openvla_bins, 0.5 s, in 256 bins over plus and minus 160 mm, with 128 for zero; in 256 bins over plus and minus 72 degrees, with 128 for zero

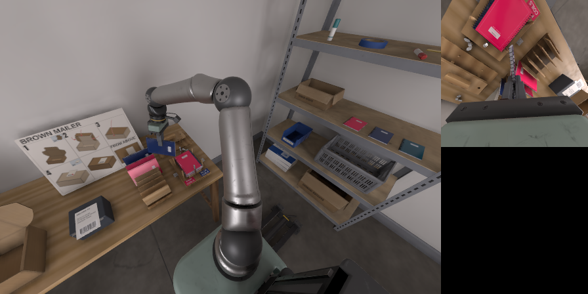R -291 -21 720, -14 81 57, -6 57 -82, 4. Base. Camera 1490, 0 -69 -72

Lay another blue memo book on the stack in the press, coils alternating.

191 139 124 103 166 173 0 128 128 128
